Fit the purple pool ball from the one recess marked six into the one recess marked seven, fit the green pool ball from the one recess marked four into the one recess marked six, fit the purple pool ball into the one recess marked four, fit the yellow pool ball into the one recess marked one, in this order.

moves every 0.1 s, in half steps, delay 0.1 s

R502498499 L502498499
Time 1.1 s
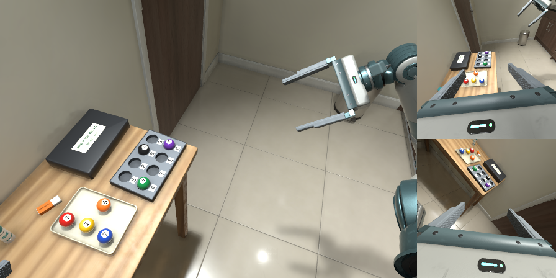C551 R562619380421561507476458588128e668638349 L449606268520546587597500478128e459617140

hold
R500498500501500502500
R497500505504500502500
R492500512507502502500
R489502521510502502500
R484502527513504502500
R482504534517504504500
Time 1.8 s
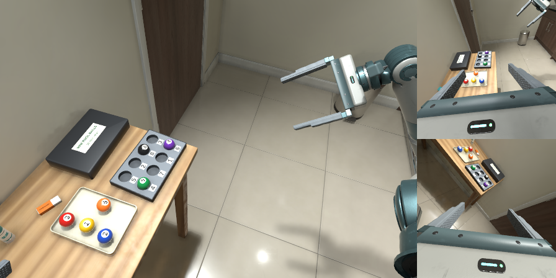C551 R560619383421560510477454586128e667639349 L449606268520546587597500478128e459617140

R479504543520504504500
R476506548524506503500
R471504555528506505500
R468504560532506504500
R466504564535506504500
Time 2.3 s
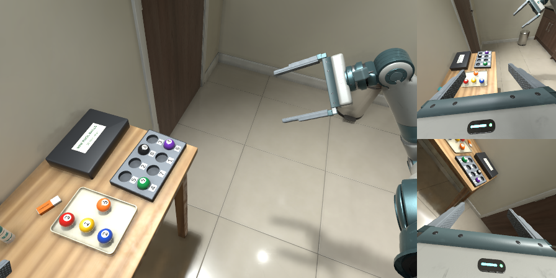C551 R555621393420555522481441578128e664642350 L449606268520546587597500478128e459617140

R463504567540506503500
R461502568542506503500
R458498571547506502500
R457494569551506501500
R454492569557506498500
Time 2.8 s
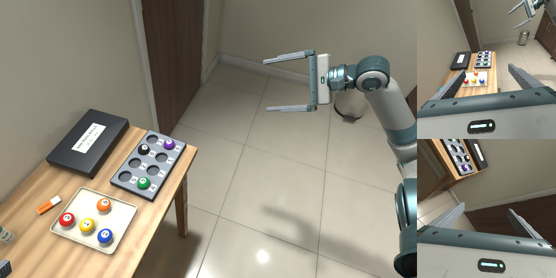C551 R547621407420545539484421559128e660645352 L449606269520546587597500478128e459617140

R453488565560504495500e460530511
R449484560564504494500e457530511
R445476553568504493500
R442472546571502491500
R438466536576502489500
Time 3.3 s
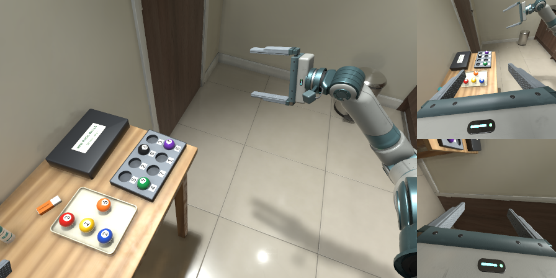C551 R537619418422528556482404522128e652651354 L449606269520546587597500478128e459617140

R435460523579500487500
R430452511583498486500
R426444501589498483500e454520517
R421432489596496479500
R418422476605496477500
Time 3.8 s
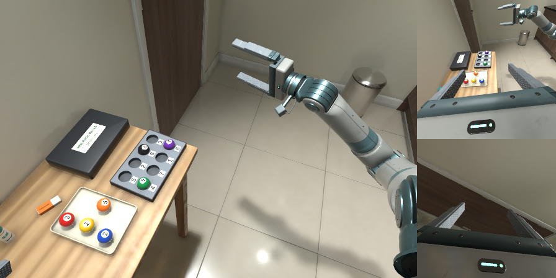C551 R523610422423502564472409468128e643655357 L449606268520546587597500478128e459617140

R413414462612496473500
R409414447621496471500e454492538
R407418430627496469500
R404430411631496465500
R403446396634496465500
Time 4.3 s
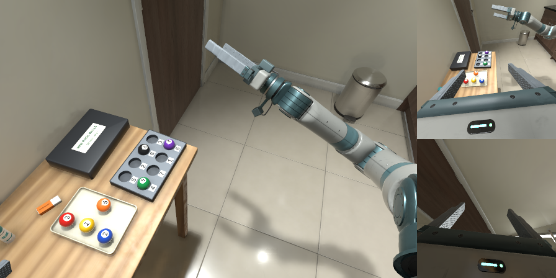C551 R505595412418470549461466415128e635653364 L449606269520546587597500478128e459617140

R402464381636496464500
R402482370637494465500
R404502360637494468500
R410520355639492471500
R417540357638490472500
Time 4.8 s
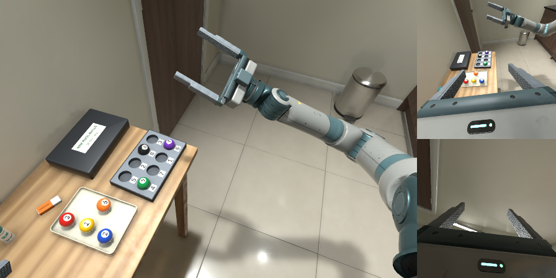C551 R486591388409460513466554423128e627648372 L449606268520546587597500478128e459617140

R425558363638488472500e460452546
R436576375636486474500e464450544
R445594391634484473500e465452542
R456610411629484475500
R466622434625484476500e471452536
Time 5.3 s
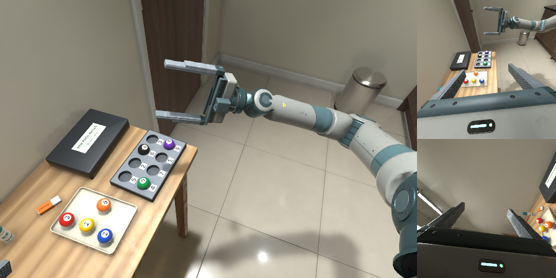C551 R473606365404482476483598496128e620639380 L449606268520546587597500478128e459617140

R476628454619484475500e474452534
R487630476614482475500e475454530
R496628495608482475500e478454527
R503624516601482476500e481456524
R509616529595484475500e483458523
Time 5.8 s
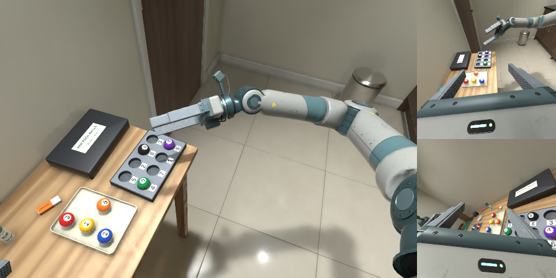C551 R470631360408520466493576564128e616631385 L449606269520546587597500478128e459617140

R514608541588484476500e484460522
R519598549581486474500e485464519
R523586557572488476500e488466516
R526574560565488477500e489474512
R526562560559490480500
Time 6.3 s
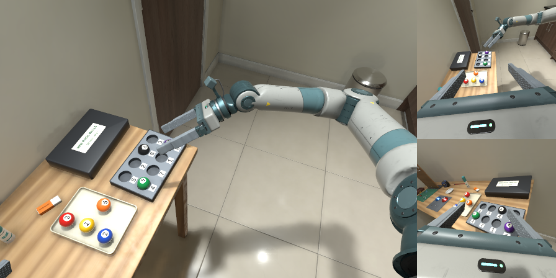C551 R474650369417550476493534594128e615623389 L449606268520546587597500478128e459617140

R525552555552490481500
R522542550544492483500
R520534544536494484500
R517524538529496488500
R514516528522496492500
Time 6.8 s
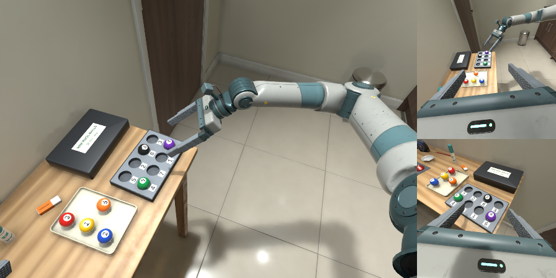C551 R477659379424564489490506599128e614620390 L449606269520546587597500478128e459617140

R510510518514498495500
hold
hold
hold
hold
hold
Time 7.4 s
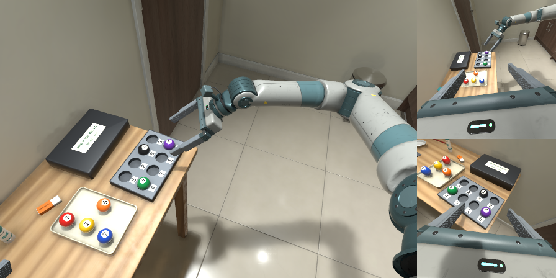C551 R479660382425566492489500599128e614619391 L449606269520546587597500478128e459617140

hold
R502494496
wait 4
R493506495500500500460
R483516496500500500460
R475530495500500500460
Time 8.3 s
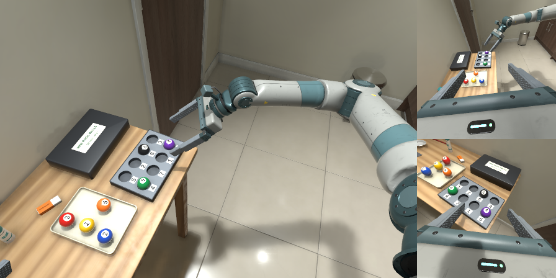C551 R478660382425566492489500599101e613620390 L449606269520546587597500478128e459617140

R472540495500500500462
R479542497
R487536498
R496526498
R500518497
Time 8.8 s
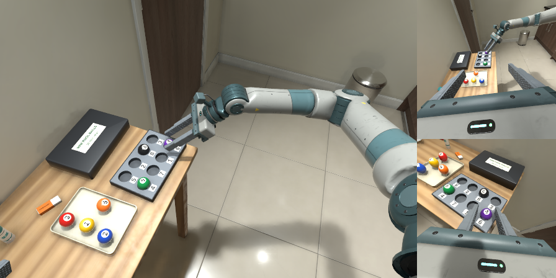C551 R474668381425566492489500599050e609627388 L449606269520546587597500478128e459617140

hold
hold
hold
R502498499500500500479
R502498499
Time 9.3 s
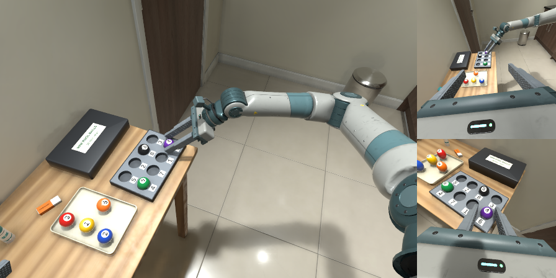C551 R474670381425566492489500599050e609628388 L449606268520546587597500478128e459617140

hold
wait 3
R500484497500500500504
R499468493
R490454474
R482452449
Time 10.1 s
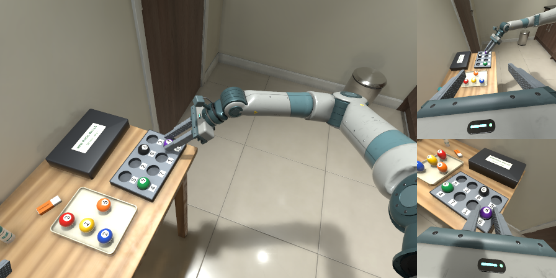C551 R473668381425566492489500599036e608627388 L449606269520546587597500478128e459617140

R471462419
R463476400
R460488394
R461496401
R470502420
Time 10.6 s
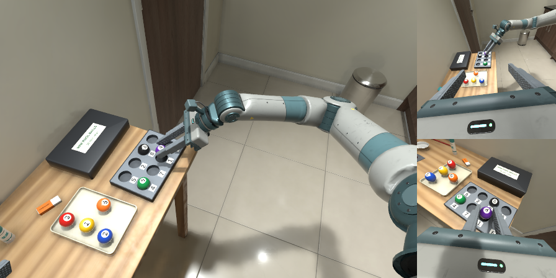C551 R467662366426566492489500599036e598635386 L449606268520546587597500478128e459617140

R478504442
R488506465
R496506480
R499504493
hold
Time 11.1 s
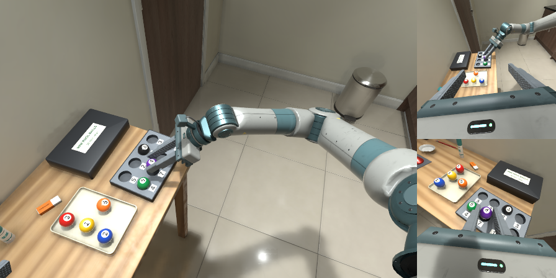C551 R464664356426566492489500599036e594640383 L449606268520546587597500478128e459617140

hold
hold
hold
R502508499
R502518499
R502526499
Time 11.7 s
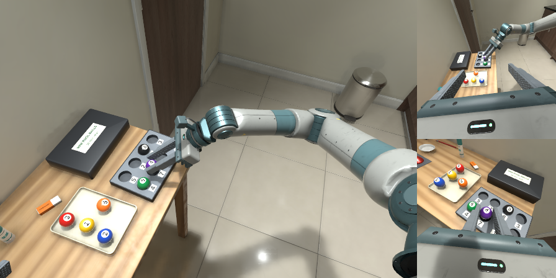C551 R464665356426566491489500599036e594641383 L449606268520546587597500478128e459617140

R502526499
R502522499
R502514499
R502508499
R502504499500500500510
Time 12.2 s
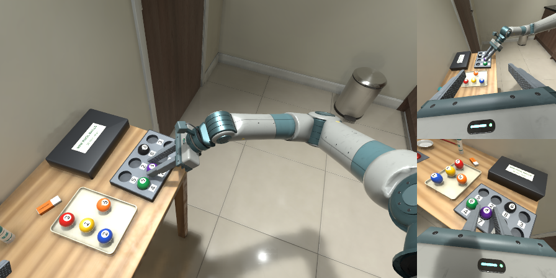C551 R464670356426566491489500599036e595643381 L449606268520546587597500478128e459617140

R502500499500500500508
hold
hold
R502498499
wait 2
R506484498500498500500
R510470494500494500500
R510458484500484500500
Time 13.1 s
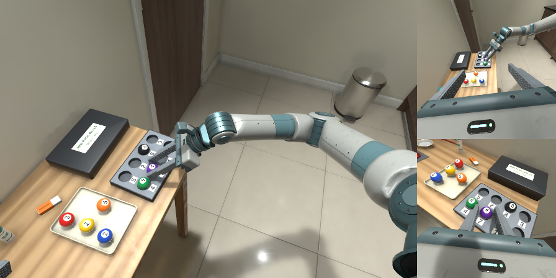C551 R464669356426566491488500599044e595642382 L449606268520546587597500478128e459617140

R506456471502470499503
R503462460502460499500
R499468456502456499505
R497476454500460500500
R496478459500466500500
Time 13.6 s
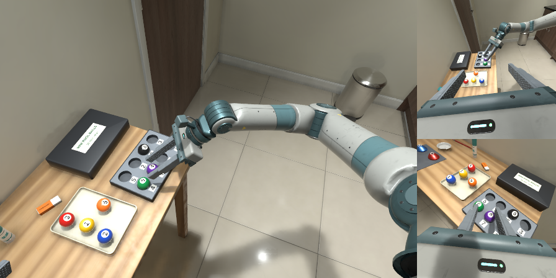C551 R464662351429567477469500595049e592636385 L449606268520546587597500478128e459617140

R498486467500476500500
R500490479500484500500
hold
R502496493
hold
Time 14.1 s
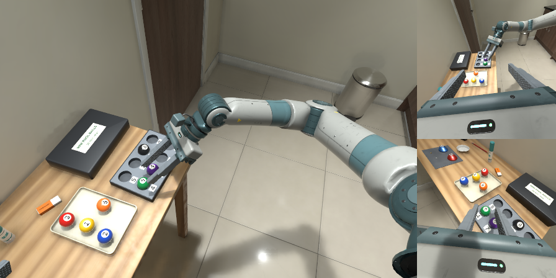C551 R464660346433567467456500590049e590635386 L449606268520546587597500478128e459617140

hold
hold
R492506494
R484516490
R474530486
R471542485
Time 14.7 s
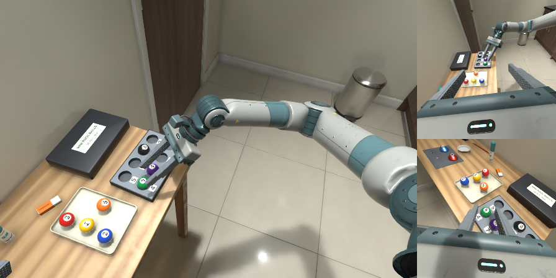C551 R462662345434567467455500590049e588637384 L449606268520546587597500478128e459617140

R478542487
R488538492
R495526497
R500518497
R502510499
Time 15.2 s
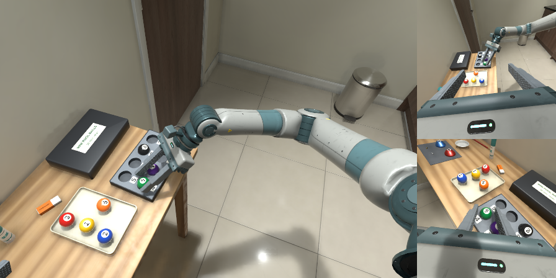C551 R459669343434567467455500590049e585641382 L449606268520546587597500478128e459617140

hold
hold
hold
R502498499500500500480
hold
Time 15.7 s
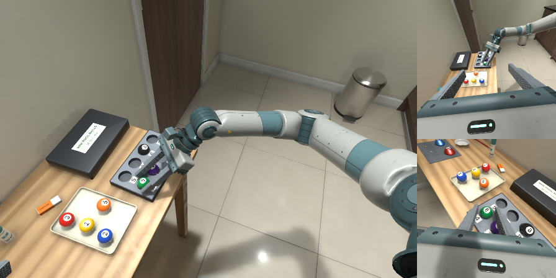C551 R459670343434567467455500590037e586641382 L449606268520546587597500478128e459617140

hold
hold
hold
R502498499500500500504
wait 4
R502480499
R501460502
R508436515500502500500
R516428534500504500500
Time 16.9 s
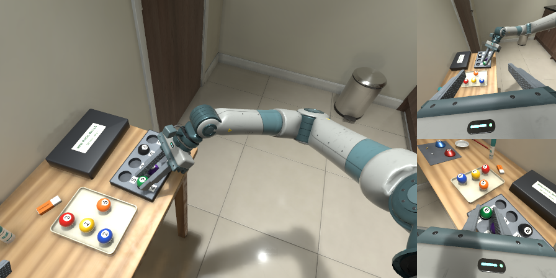C551 R459666344434567467456500590036e585639383 L449606268520546587597500478128e459617140

R530438567500508500500
R542458599500512500500
R550484621500516500500
R554504631501520502500
R551516628501520502500
